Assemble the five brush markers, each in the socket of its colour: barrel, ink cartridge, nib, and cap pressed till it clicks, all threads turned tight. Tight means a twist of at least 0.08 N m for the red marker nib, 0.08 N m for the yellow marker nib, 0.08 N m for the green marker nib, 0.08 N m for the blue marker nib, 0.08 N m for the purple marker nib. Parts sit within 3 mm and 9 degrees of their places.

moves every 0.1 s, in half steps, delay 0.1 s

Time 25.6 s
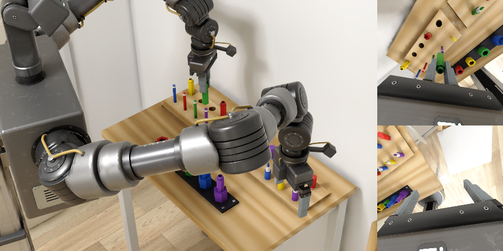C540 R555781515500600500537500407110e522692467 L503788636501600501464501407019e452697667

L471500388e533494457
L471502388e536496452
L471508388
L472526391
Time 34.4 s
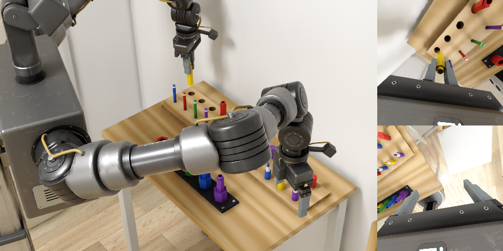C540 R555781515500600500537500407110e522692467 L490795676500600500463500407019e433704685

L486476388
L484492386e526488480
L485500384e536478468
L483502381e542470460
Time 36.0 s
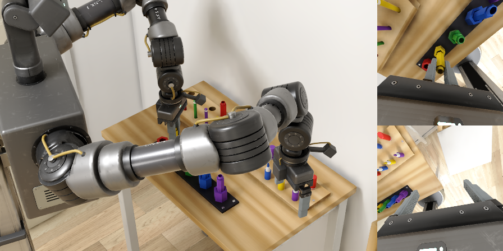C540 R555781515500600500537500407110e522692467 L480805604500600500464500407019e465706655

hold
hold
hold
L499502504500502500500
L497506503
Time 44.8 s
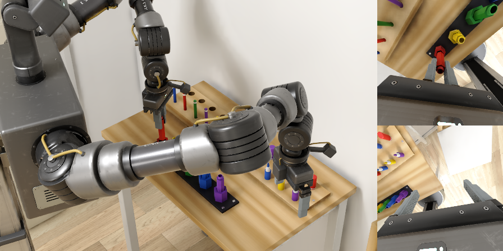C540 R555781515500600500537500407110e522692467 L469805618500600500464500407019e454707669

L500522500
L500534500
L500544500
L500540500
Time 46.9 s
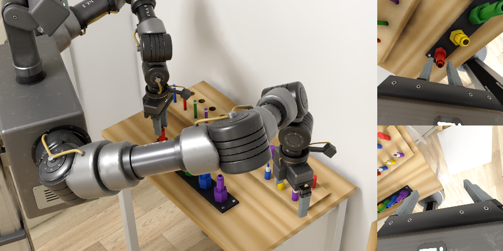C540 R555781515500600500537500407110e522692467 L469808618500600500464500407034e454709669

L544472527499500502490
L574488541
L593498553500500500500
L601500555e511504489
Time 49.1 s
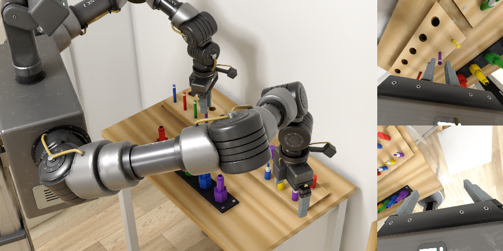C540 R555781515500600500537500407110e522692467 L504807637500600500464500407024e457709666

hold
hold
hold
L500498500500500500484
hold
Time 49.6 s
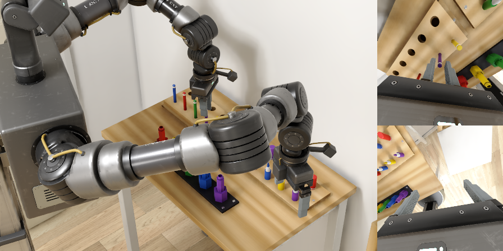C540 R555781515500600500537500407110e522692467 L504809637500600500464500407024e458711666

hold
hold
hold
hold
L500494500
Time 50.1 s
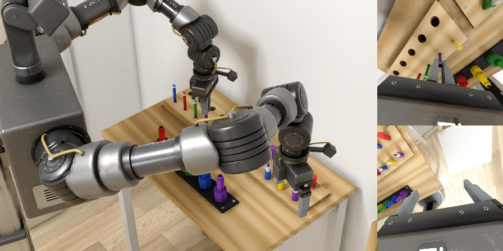C540 R555781515500600500537500407110e522692467 L504809637500600500464500407009e458711666

L498484499
L498460499
L500428500e489446495
L502402486
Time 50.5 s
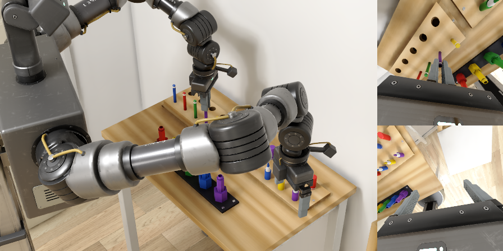C540 R555781515500600500537500407110e522692467 L504803637500600500464500407009e457708666

L503392466
L508408436
L513442410
L514472390
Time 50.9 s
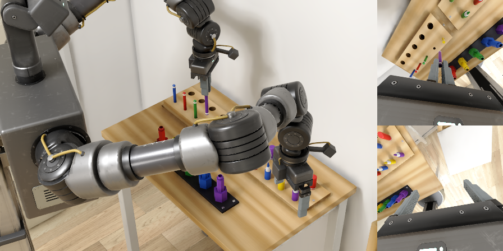C540 R555781515500600500537500407110e522692467 L505783628500600500464500407009e456695662

L515490386e546488424
L515498386
L513500385
L513500385
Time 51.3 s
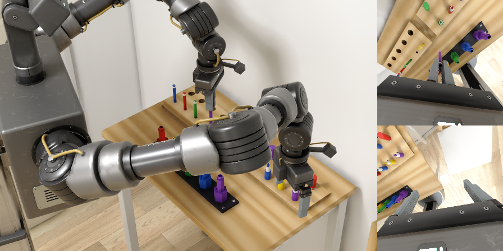C540 R555781515500600500537500407110e522692467 L508781605500600500464500407009e465692647

L514500383
L516502384
L515500386e528502400
L514500392
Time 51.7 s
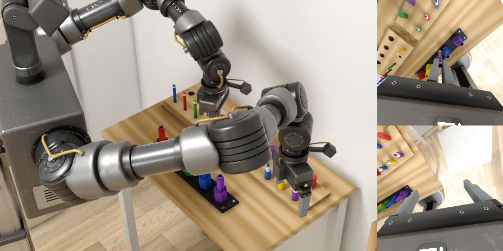C540 R555781515500600500537500407110e522692467 L511782581500600500464500407009e473694629

L511500408
L508508434
L505516466
L503518490
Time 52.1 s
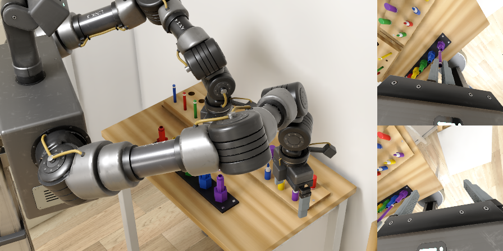C540 R555781515500600500537500407110e522692467 L513782564500600500464500407009e476695611

L500512500
hold
hold
hold
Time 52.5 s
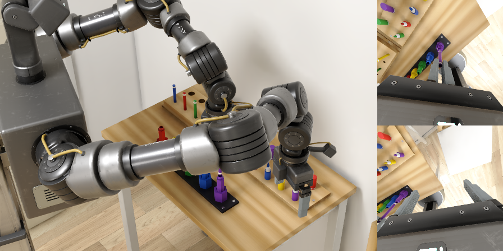C540 R555781515500600500537500407110e522692467 L513785563500600500464500407009e477697610

hold
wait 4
L500502500
L499506502
L499514502
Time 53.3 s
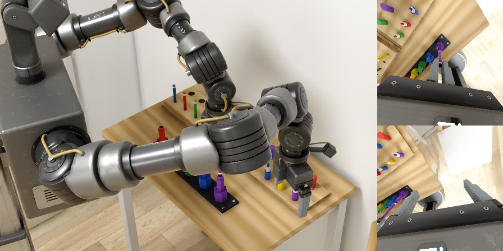C540 R555781515500600500537500407110e522692467 L513785563500600500464500407009e477697610

L498522499
L498536499
L500548500
L500562500
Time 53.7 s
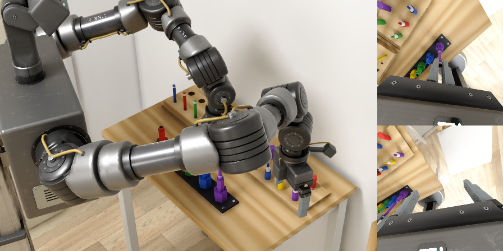C540 R555781515500600500537500407110e522692467 L513789563500600500464500407009e478700610

L500566500e510542494
L499562502e508536494
L499552502
L498532499
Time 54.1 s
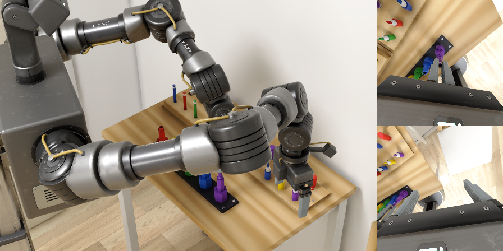C540 R555781515500600500537500407110e522692467 L513802563500600500464500407009e480709610

hold
L500502500
hold
hold
L500500500500500500515
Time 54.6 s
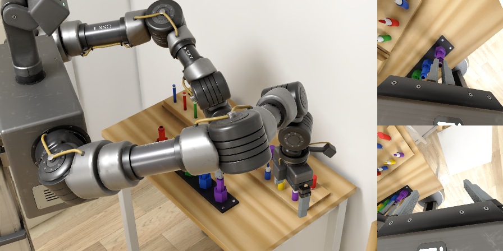C540 R555781515500600500537500407110e522692467 L513806563500600500464500407009e481712609

hold
hold
hold
L500492500
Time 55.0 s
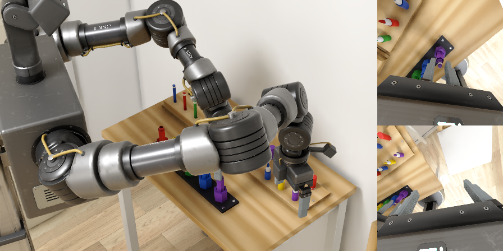C540 R555781515500600500537500407110e522692467 L513806563500600500464500407024e481712609

L500480500
L499470502
L496466505
L492472523
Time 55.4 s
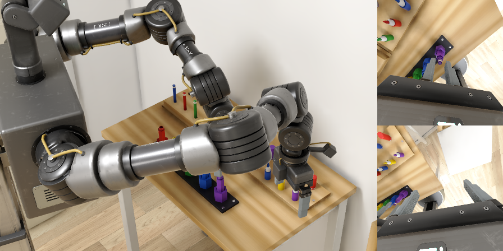C540 R555781515500600500537500407110e522692467 L513802563500600500464500407024e480710610

L482486551
L474496578
L468500601e479486596
L463500610
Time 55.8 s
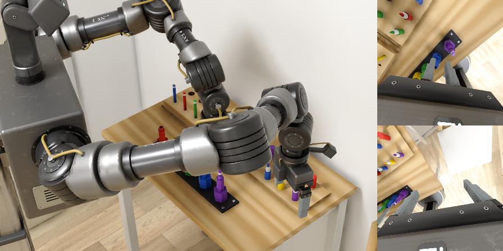C540 R555781515500600500537500407110e522692467 L509799575500600500464500407024e478706620

L463498612
L461498610
L463500610e455490593
L464500608
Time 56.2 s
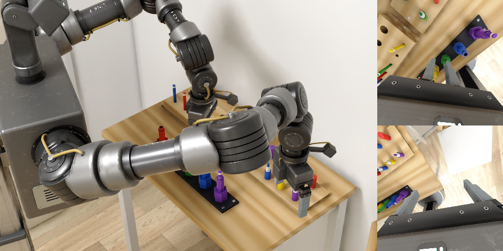C540 R555781515500600500537500407110e522692467 L501799598500600500464500407024e471704642

L463500610
L463498610
L463500610e437494578
L464500608
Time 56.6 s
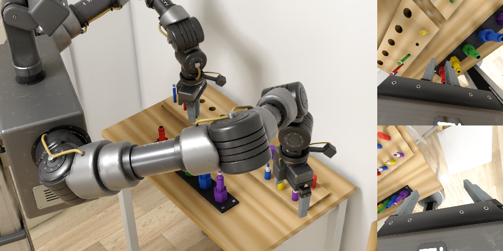C540 R555781515500600500537500407110e522692467 L494799621500600500464500407024e460703661

L463500610
L463498610502502501500
L463500610e425498560
L463500610e425498554
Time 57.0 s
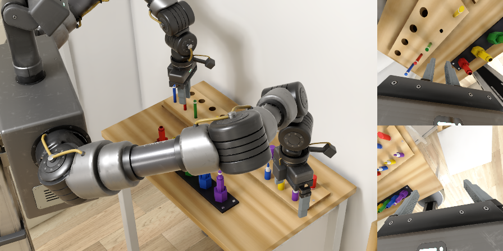C540 R555781515500600500537500407110e522692467 L486799644500600500463500407024e445703676

L464498608e426500548
L466500599e435504538
L471506581e448508529
L481514555e470508517
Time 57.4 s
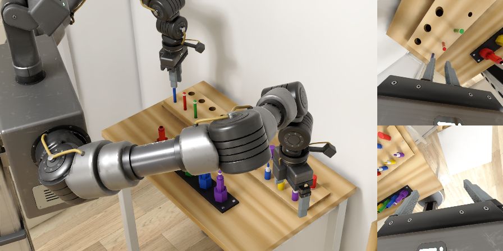C540 R555781515500600500537500407110e522692467 L479799665500600500463500407024e430703686

L491520526e489514509
L498518508e501512502
hold
hold
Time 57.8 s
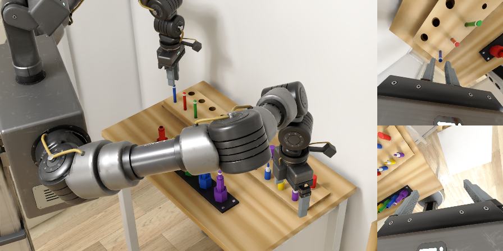C540 R555781515500600500537500407110e522692467 L477803670500600500463500407024e426706689

hold
hold
L500500500
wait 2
L500504500
L500510500
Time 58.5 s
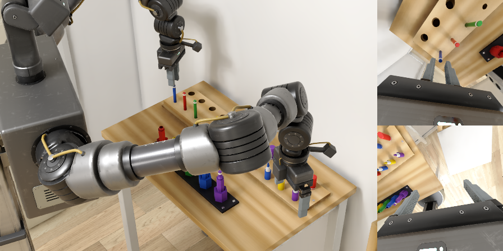C540 R555781515500600500537500407110e522692467 L477803670500600500463500407024e426706689

L499522498
L499528498
L500524500e501526504
L500516500e498528506
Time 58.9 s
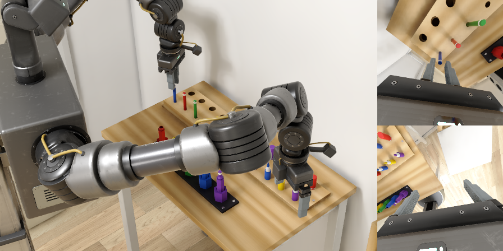C540 R555781515500600500537500407110e522692467 L477807670500600500463500407024e427708689

L500508500
hold
hold
L500500500500500500484
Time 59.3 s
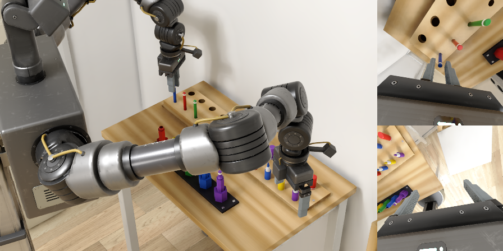C540 R555781515500600500537500407110e522692467 L477809670500600500463500407024e427712689

hold
hold
hold
hold
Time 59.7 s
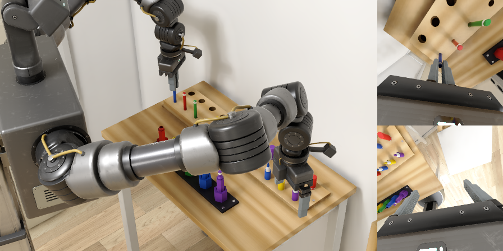C540 R555781515500600500537500407110e522692467 L477809670500600500463500407009e427712689

hold
L500498500500500500497
L500488500
L500472500
L501442498
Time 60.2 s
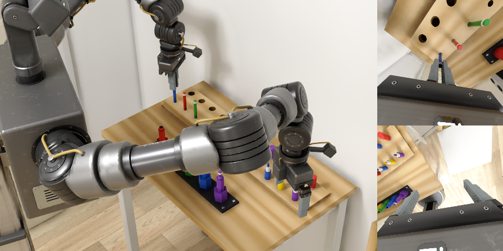C540 R555781515500600500537500407110e522692467 L477807670500600500463500407009e427711690

L502414494
L505398476
L511398453e508434477
L521424425e532430461
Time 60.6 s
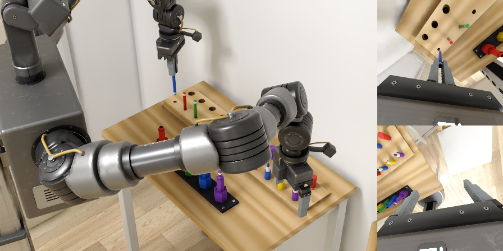C540 R555781515500600500537500407110e522692467 L478790667500600500463500407009e424703689

L527456402e553444452
L529482388e563468451
L532494386e570484449
L531500388e574494444
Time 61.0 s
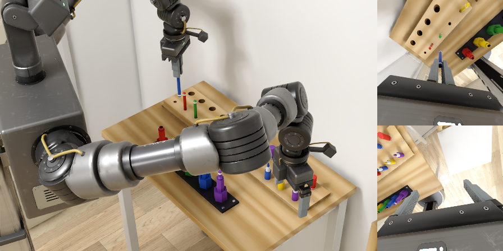C540 R555781515500600500537500407110e522692467 L483781647500600501463501407009e434692680

L529500388e571492439
L528500385e571494433
L530500386498500499500e567494430
L531500388e565498425
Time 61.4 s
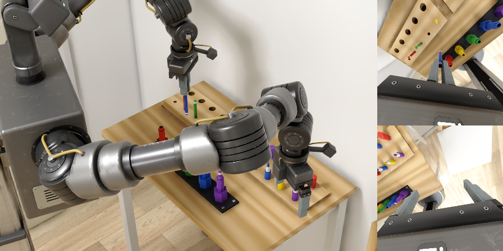C540 R555781515500600500537500407110e522692467 L490781624500600501463501407009e449690667

L529500390e562500420
L529500388e560502413
L531500388e554502409
L532500386e550504404
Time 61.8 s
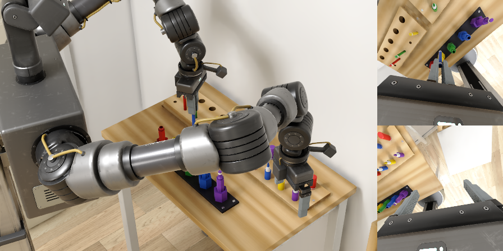C540 R555781515500600500537500407110e522692467 L496781601500600500463500407009e462690650

L528500392e542506408
L523502411e532506422
L516506434e523508440
L510512463e514510466
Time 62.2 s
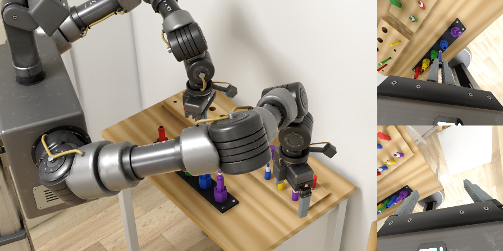C540 R555781515500600500537500407110e522692467 L501782580500600500463500407009e471691631

L504516487
L500512500
hold
hold
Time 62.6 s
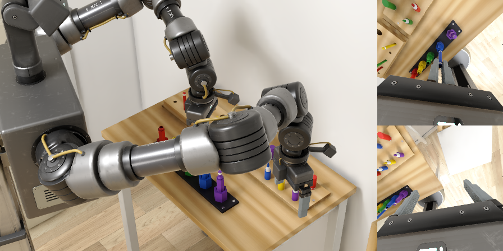C540 R555781515500600500537500407110e522692467 L502784577500600500463500407009e473693626

hold
hold
L500500500
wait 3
L498504499
L498508501
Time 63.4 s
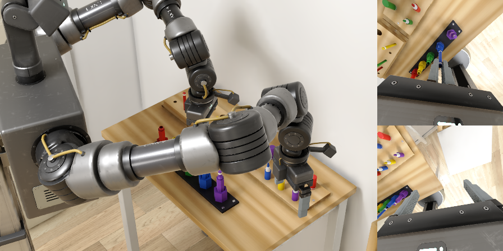C540 R555781515500600500537500407110e522692467 L502784577500600500463500407009e473693627

L499514502
L499520502
L500534500
L500548500
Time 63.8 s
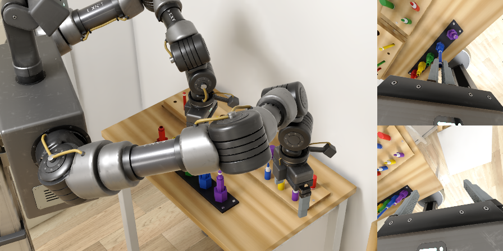C540 R555781515500600500537500407110e522692467 L502788577500600500463500407009e474695627

L500562500
L500568500
L500564500
L500552500e508530492
